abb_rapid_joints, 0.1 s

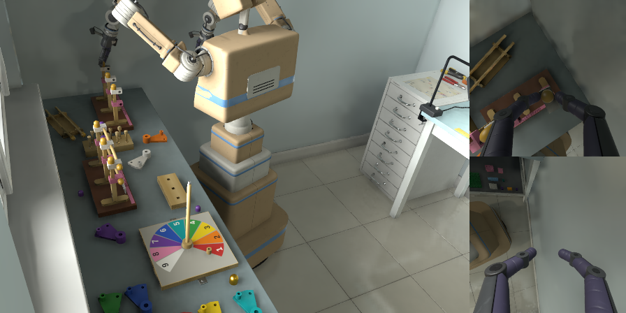R joints 133 6 -113 112 -65 9 -143, 420 -99 181, 37 -1 -93, 85 -40 34, 35, tips 0 -27 146, 0 25 146. L joints 132 25 -134 77 -71 21 -93, 532 368 210, 25 19 -95, 66 -75 3, 22, tips 0 20 146, 0 -19 146. Torso joints 378. Base. Camera -1153 1243 1051, 55 -59 -58, -68 -72 9
T_ROB_R: MoveAbsJ [133.1,5.9,-112.8,111.5,-64.7,8.9,-142.5], vmax, fine, tool0;
T_ROB_R: g_MoveTo 35.3;
T_ROB_R: Set_thumb [0.0,-26.7,145.5];
T_ROB_R: Set_index [0.0,25.3,146.3];
T_ROB_L: MoveAbsJ [132.3,25.3,-133.6,77.3,-70.9,20.5,-92.9], vmax, fine, tool0;
T_ROB_L: g_MoveTo 22.5;
T_ROB_L: Set_thumb [0.0,19.6,145.5];
T_ROB_L: Set_index [0.0,-19.4,146.1];
Set_torso [378.4];
Set_base [0.0,0.0,0.0];

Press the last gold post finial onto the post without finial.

T_ROB_R: Set_index [0.0,25.6,146.4];
T_ROB_L: MoveAbsJ [132.3,25.3,-133.6,77.2,-70.9,20.6,-93.0], vmax, fine, tool0;
T_ROB_L: g_MoveTo 28.3;
T_ROB_L: Set_thumb [0.0,22.2,145.5];
T_ROB_L: Set_index [0.0,-22.4,146.2];
Set_base [0.1,0.0,0.0];
